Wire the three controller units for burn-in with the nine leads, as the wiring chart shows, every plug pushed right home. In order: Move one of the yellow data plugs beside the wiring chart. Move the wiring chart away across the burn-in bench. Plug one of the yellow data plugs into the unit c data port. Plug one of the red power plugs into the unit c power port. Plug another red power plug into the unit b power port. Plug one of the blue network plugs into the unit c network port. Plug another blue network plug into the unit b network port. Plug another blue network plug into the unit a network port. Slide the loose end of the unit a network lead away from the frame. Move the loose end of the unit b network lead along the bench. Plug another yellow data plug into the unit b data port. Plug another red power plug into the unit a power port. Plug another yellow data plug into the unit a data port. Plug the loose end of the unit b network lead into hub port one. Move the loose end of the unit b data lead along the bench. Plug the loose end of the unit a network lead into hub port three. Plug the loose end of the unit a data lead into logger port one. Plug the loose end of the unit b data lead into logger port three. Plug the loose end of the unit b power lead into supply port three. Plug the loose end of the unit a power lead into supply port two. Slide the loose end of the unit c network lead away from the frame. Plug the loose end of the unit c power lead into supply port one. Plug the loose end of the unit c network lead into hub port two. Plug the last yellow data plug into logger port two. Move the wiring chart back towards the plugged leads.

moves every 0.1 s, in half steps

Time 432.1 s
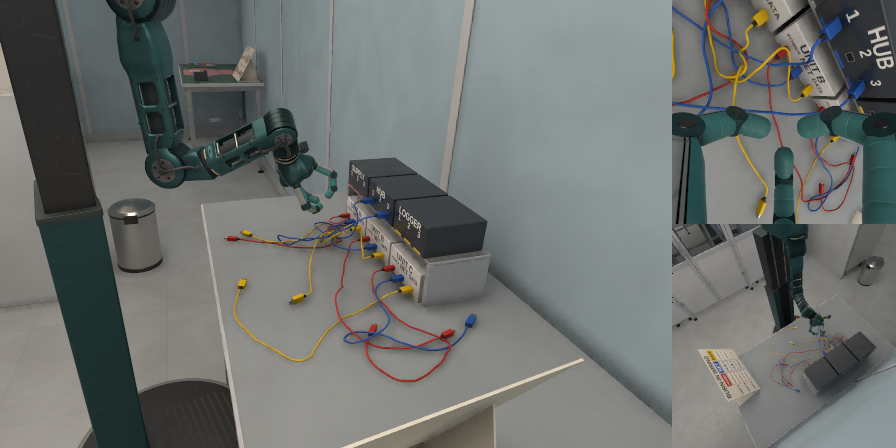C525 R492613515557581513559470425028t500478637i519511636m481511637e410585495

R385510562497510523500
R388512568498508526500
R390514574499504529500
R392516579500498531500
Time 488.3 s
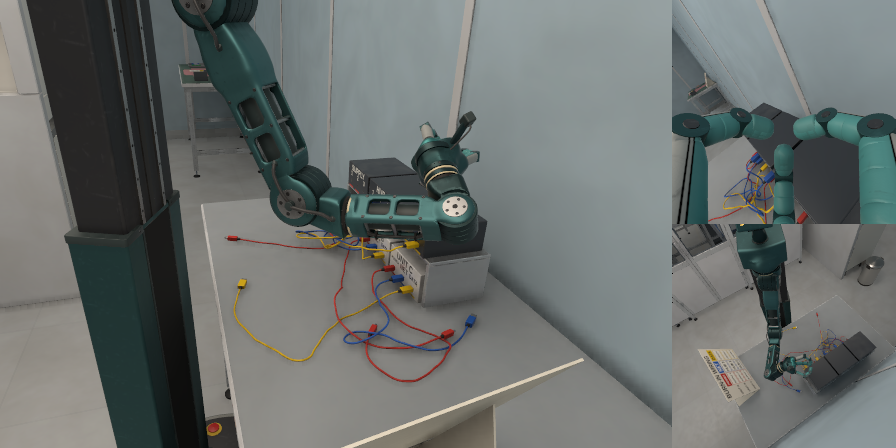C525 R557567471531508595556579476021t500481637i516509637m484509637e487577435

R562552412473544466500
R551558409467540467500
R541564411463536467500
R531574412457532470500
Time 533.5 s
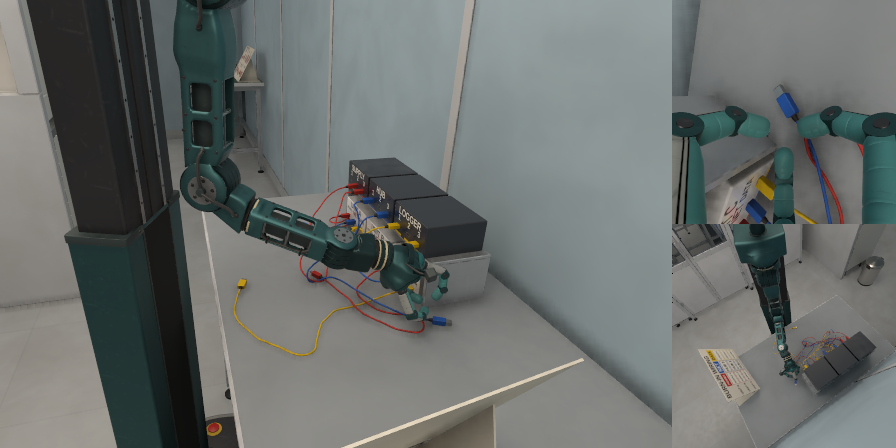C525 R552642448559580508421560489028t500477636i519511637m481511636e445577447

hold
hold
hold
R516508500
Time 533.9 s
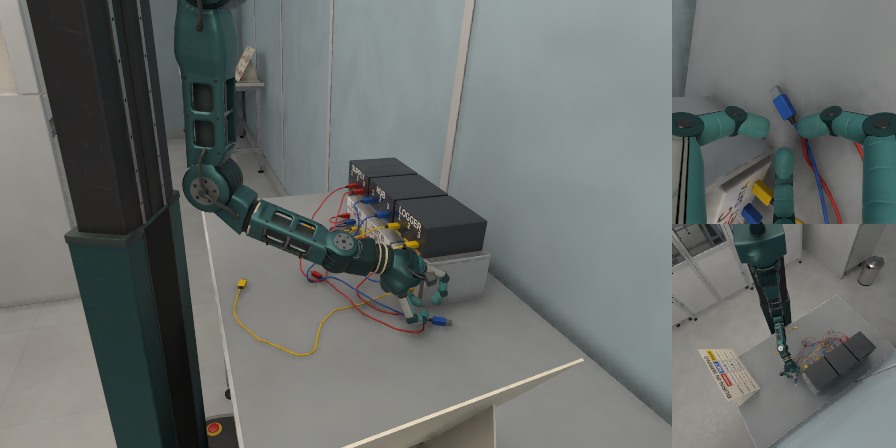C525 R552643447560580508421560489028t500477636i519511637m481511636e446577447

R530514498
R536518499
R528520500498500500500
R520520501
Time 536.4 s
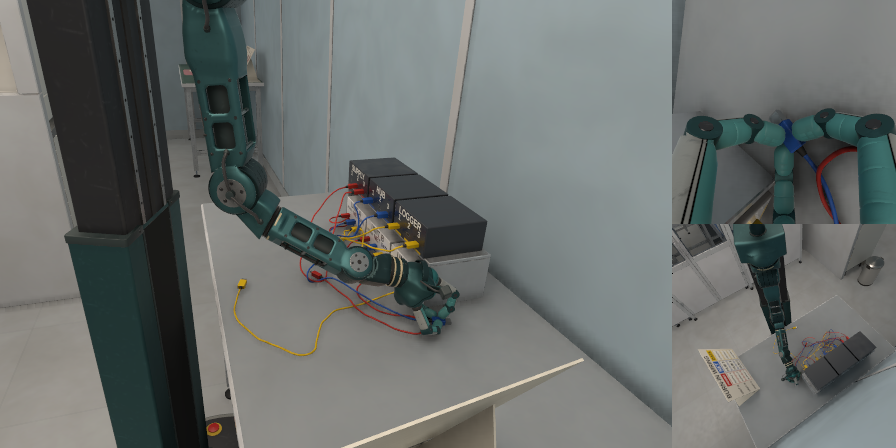C525 R560650447559580508421560489012t500492634i515509636m485509636e457577446

Ri495497497m505497497
Ri494496496m506497496
Rt500502500i493496496m507496496
Rt500502499i492496495
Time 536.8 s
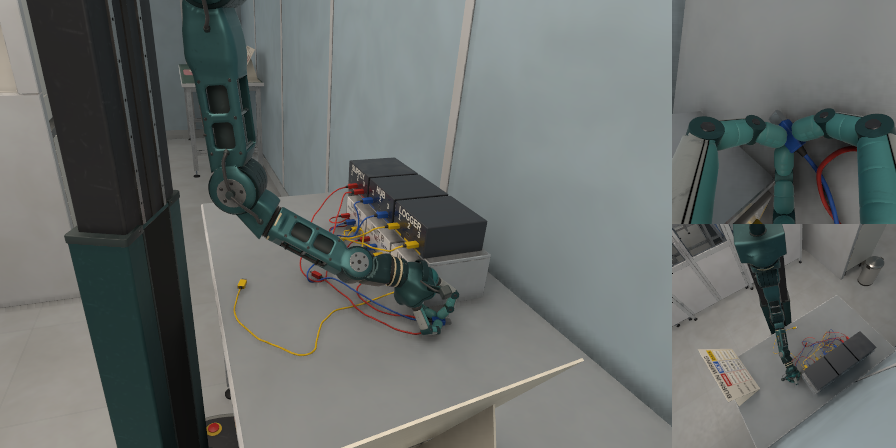C525 R560650447559580508421560489011t500494634i515509636m485509636e457577446

R502500498i492495495m508495495
R501490494t500502499i491495494m509495494
R504482485t500502499i490495493m510495494
R508482473t500502499i489494492m511494493
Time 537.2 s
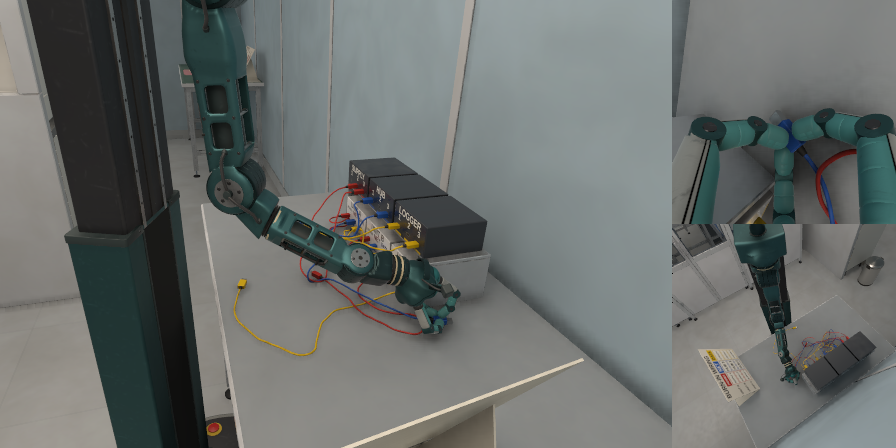C525 R560648445559580508421560489009t500495633i515509636m485509636e457577446

R509490462i488494491m511494492
R510494456i487493491m512494492
R509498454t500502499i487493490m513493491
R508502460i486493489m514493490
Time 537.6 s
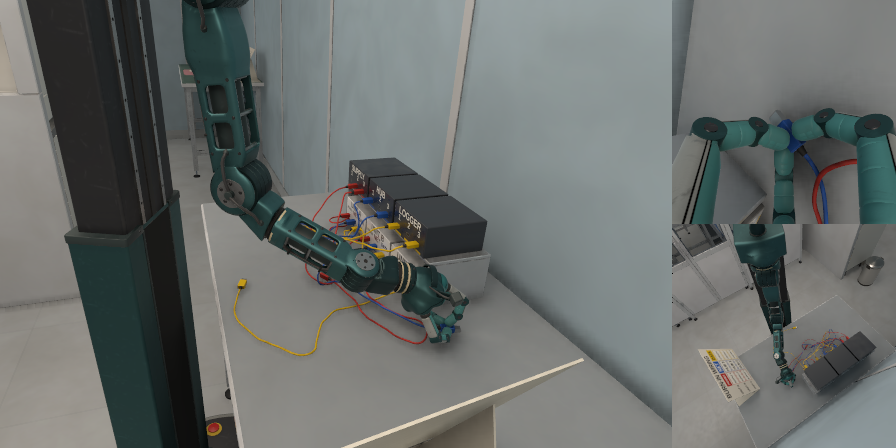C525 R562647436560580508421560489009t500496632i515509637m485509636e459577445

R505508469i485492488m514493489
R505514477i484492488m515492489
R504516483i484492487m515492488
R502510490t500501500i484492487m516493488
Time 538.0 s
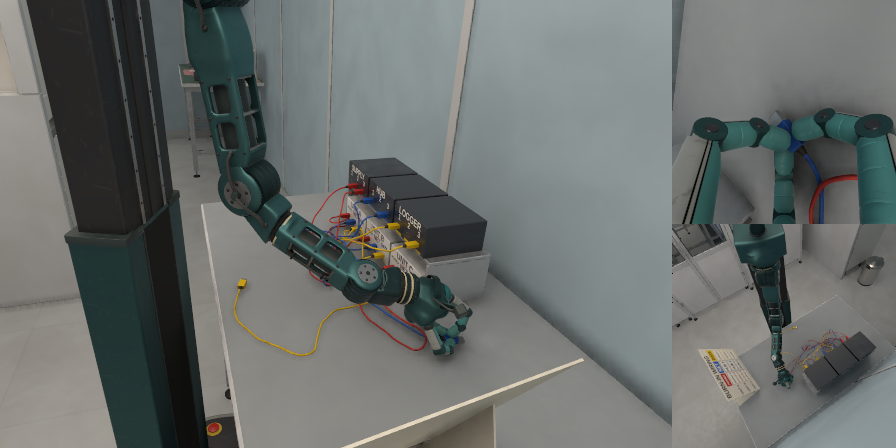C525 R563649432560580508421560489008t500497631i515509636m485509636e463576443

R502504498i484492487m516493488
Rt500501501i484492487m516493488
Ri484493487m516493488
Ri483493487m516493488
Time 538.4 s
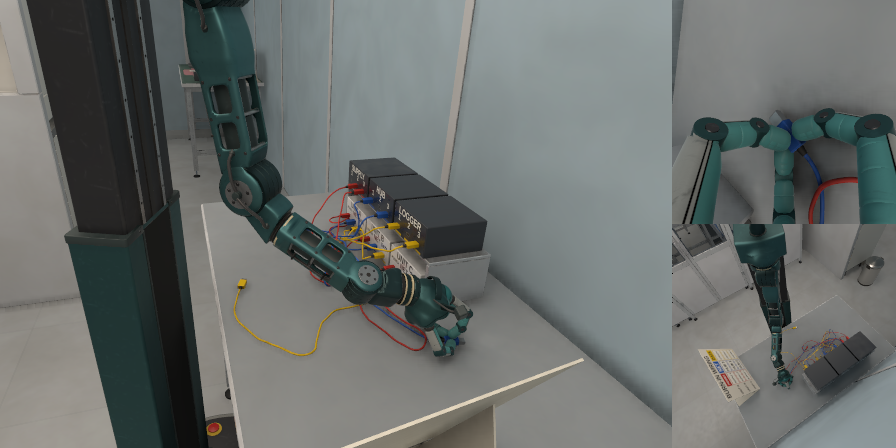C525 R563650432560580508421560489008t500497632i515509637m485509636e464576443

R498498500i483493487m516493488
R497486496t500500501i483493486m516493487
R492476489500502500500i483493486m516493487
R479480471502506500500i483493486m517494487
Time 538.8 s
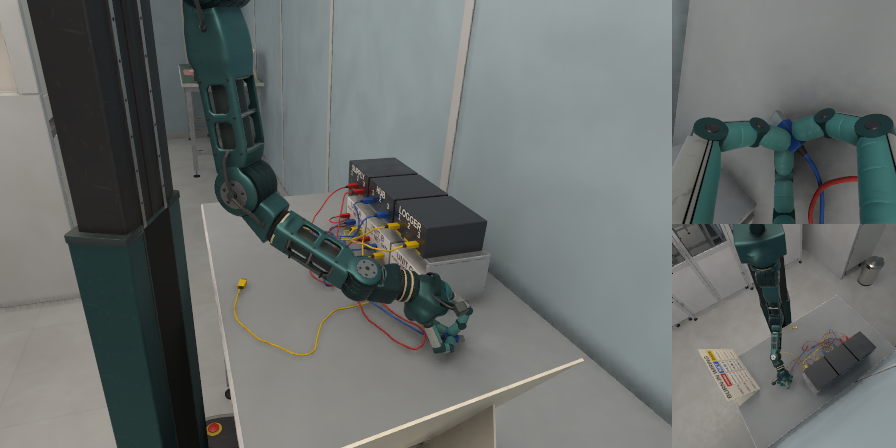C525 R562646430560580507421560490008t500497632i515509636m485509636e461577444

R467490454502510502500i483493486m517494487
R459496445502514502500i483493486m517494487
R458498446500514502500t500500502i482494486m517494487
R454502450500516500500i482494486m517494487
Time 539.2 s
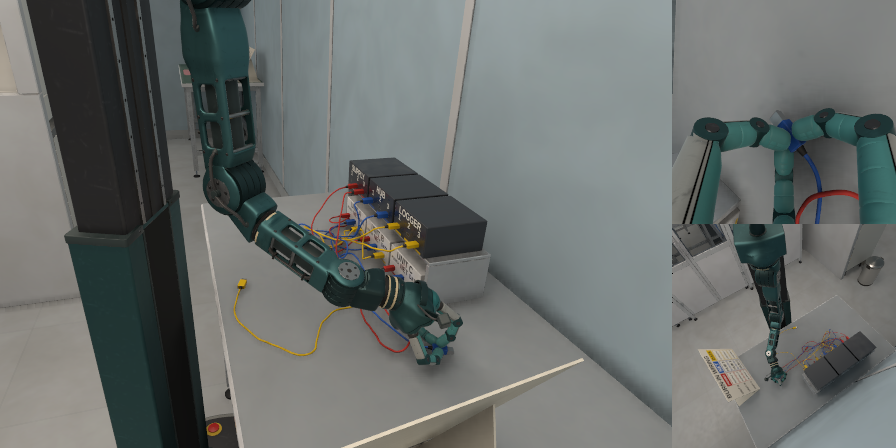C525 R554646419559581503420559498008t500497632i515509637m485509636e456577445

R455502456500516500500i482494486m517494487
R453504458500516500500i482494486m517494487
R456504460498516500500t500499502i482494486m517494487
R462508465498514500500t500505496i484491488m515491489
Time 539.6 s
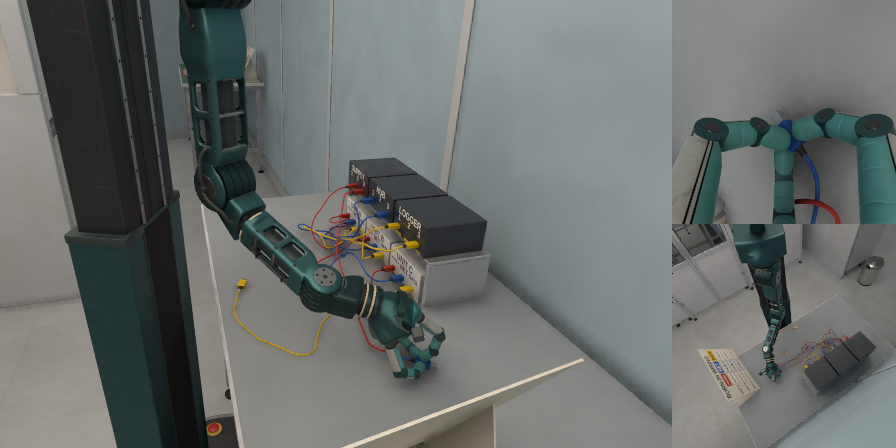C525 R544646410559580496420560507008t500497632i515509636m485509636e451577448

R470512472500510500500
R477516481500508500500t500505497
R484516488t500502499
R493512495
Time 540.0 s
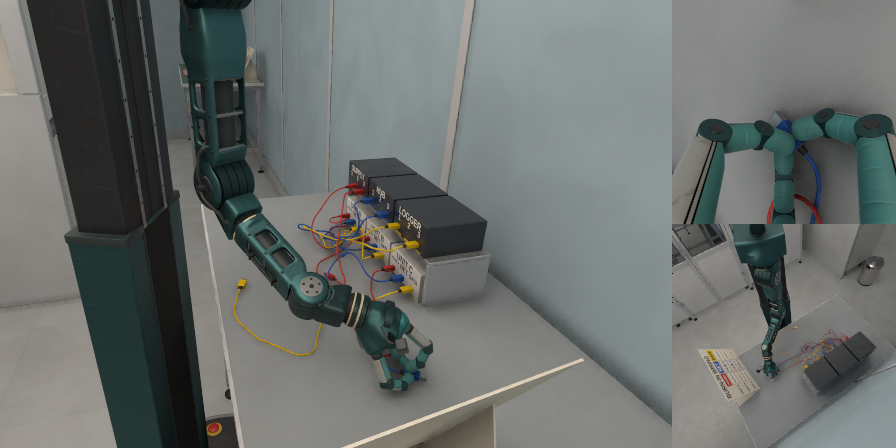C525 R540649407559580493421560511007t500501629i515508637m485509636e450577449

hold
Rt500500501
hold
Ri488493492m512493492
Rt500500501i496497497m504497497
Rt500499500i501500500m499500500
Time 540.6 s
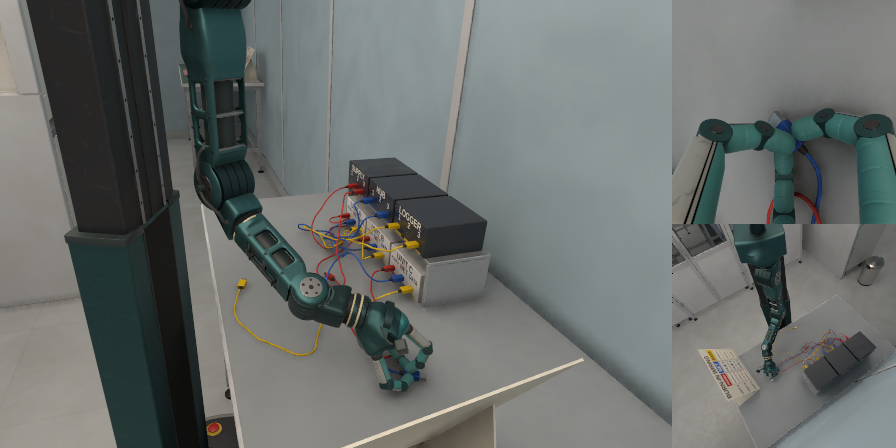C525 R540649407559580493421560511007t500501629i515508637m485509637e450577449

Rt500498500i501501500
Rt500497500i502501500m498501500
Rt500497500i503502500m497501500
Rt500492502i506503500m495503500
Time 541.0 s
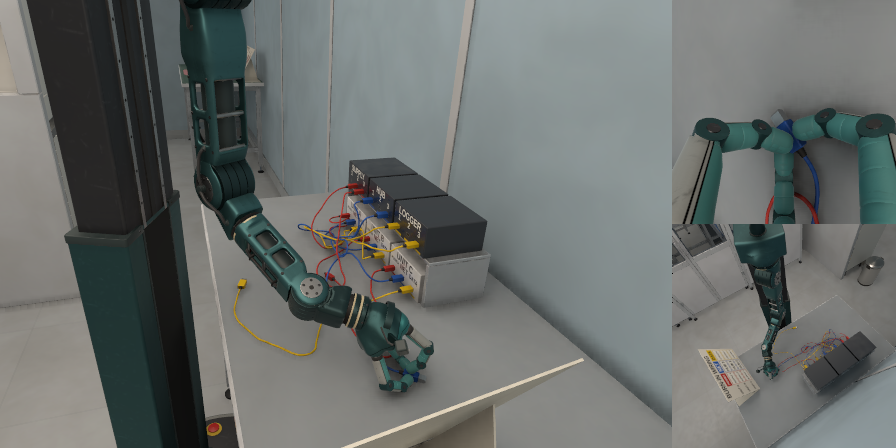C525 R540650406559580493420560511009t500499629i516509636m483510637e450577449

Rt500484505i509505500m492505500
Rt500484506i509505501m492505500
R498502500t500488505i508505501m493504500
R496500501t500494503m495503500
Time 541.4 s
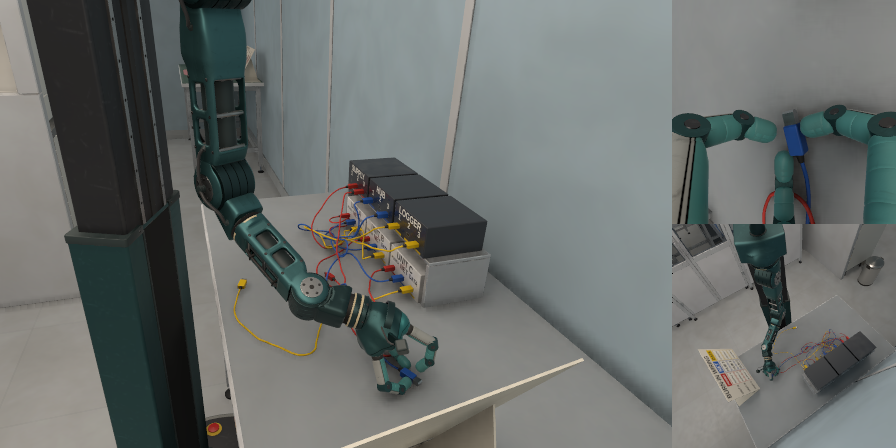C525 R540649406559580493420560511031t500482635i522513636m476514636e450577449

R490492503t500497501i505503501
R483480507
R475462510t500499500i499499500m503499500
R471454510i495497500m505497500
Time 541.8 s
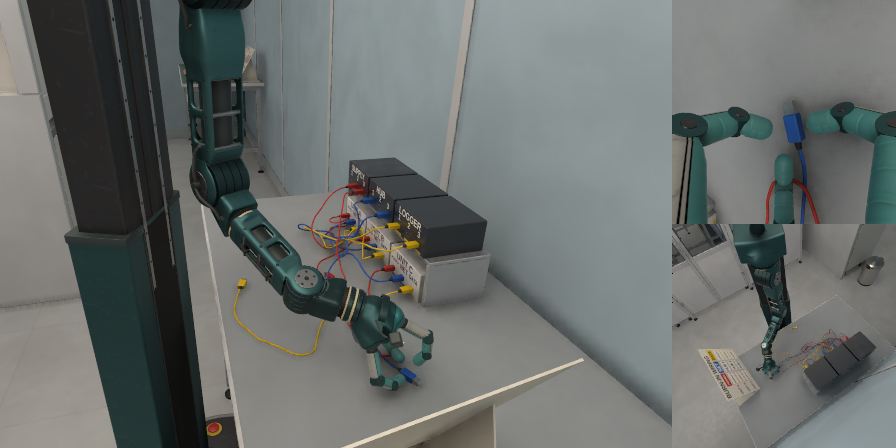C525 R537645407559580493420559511038t500479636i527515637m473515636e446577452

R479468509i493496500m507496500
R492488503i493496500m506496500
hold
hold
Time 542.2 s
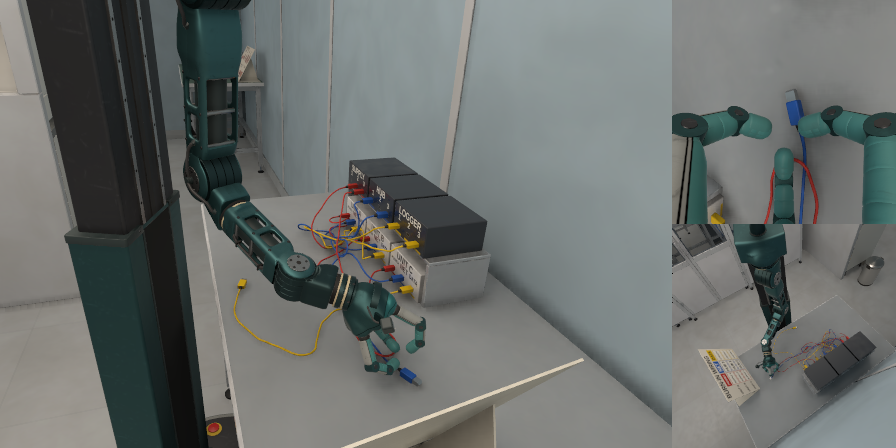C525 R534641408559580493420560511027t500479636i519511637m481511636e443576456

hold
hold
R500462502
R500428502
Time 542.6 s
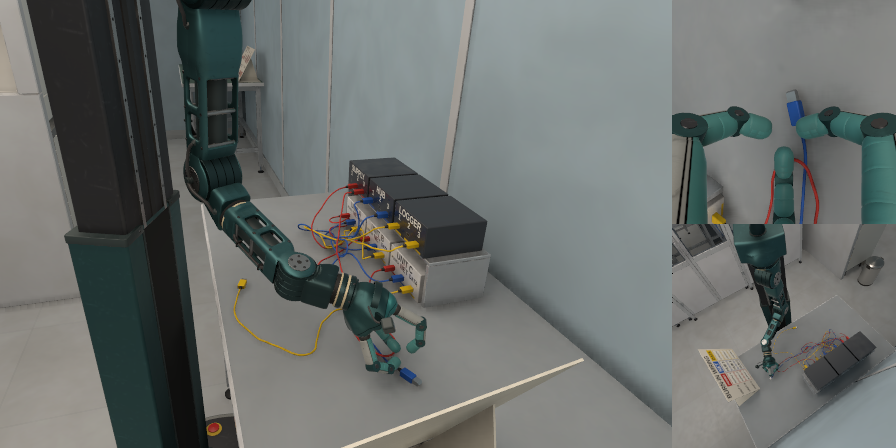C525 R534639408559580493420560511026t500479636i518511637m481511636e443576456

R500442500
R500478500
hold
hold
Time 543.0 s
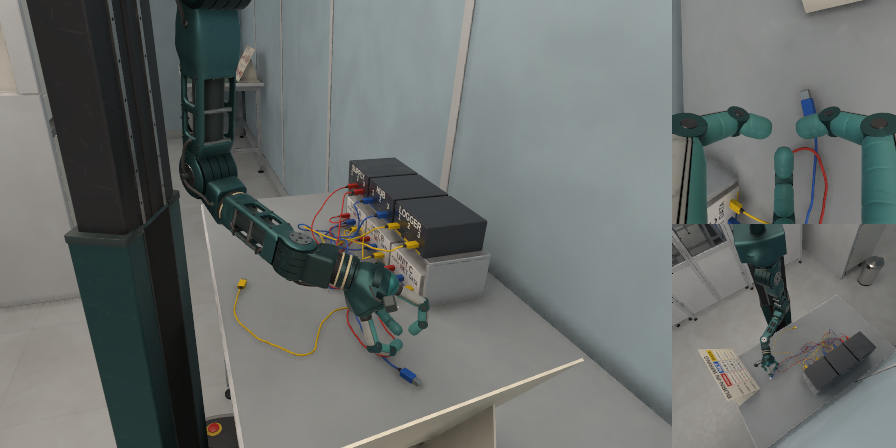C525 R534631409559580493420560511026t500479636i518510637m481511636e441575458

hold
hold
B496500497
B485500491
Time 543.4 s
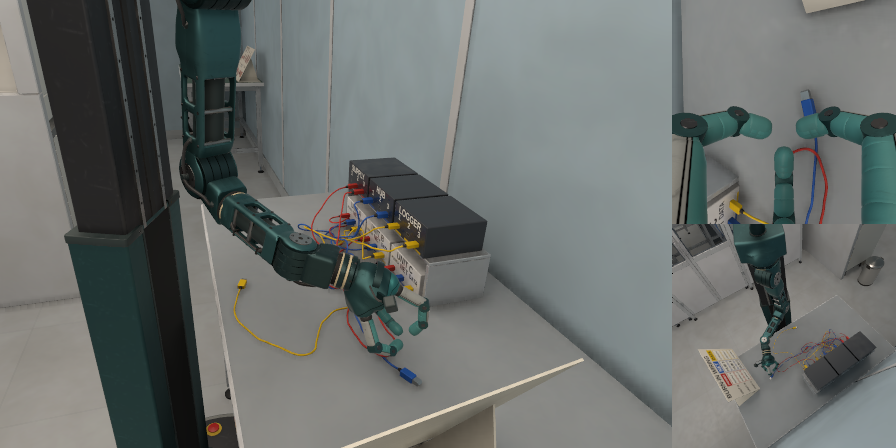C525 R534631409559580493420560511026t500479636i518510637m481511636e440575458

B469501480
R492496499 B455502467
B446503460
B443503460
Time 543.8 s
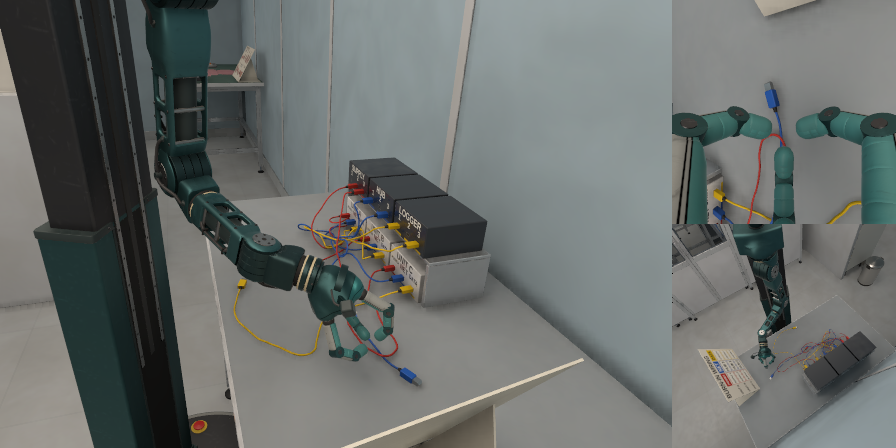C525 R515631404558580490421559515026t500479636i518510637m481511636e424575459

R496500501500502500500 B445503462
R504502501 B454503468
B467502477
B484502489
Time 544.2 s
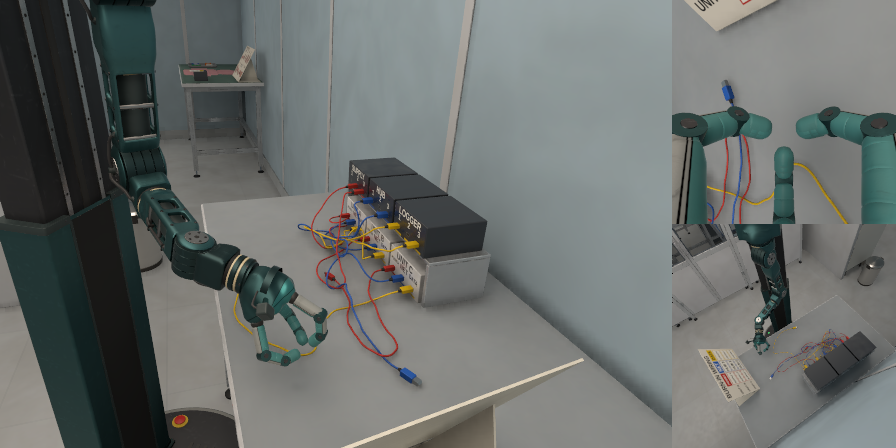C525 R490631399558580484423560523026t500479636i518510637m481511636e406575462

R508504500501498502500
hold
hold
hold
